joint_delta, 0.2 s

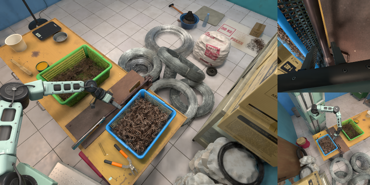R joints -46 91 -61 86 37 38 8, 779 -185 59, 7 -70 -71, 23 71 -67, 36. Torso joints 760. Camera 432 -508 996, 46 23 -86, 43 -90 -1

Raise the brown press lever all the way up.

R509506505497502489497486
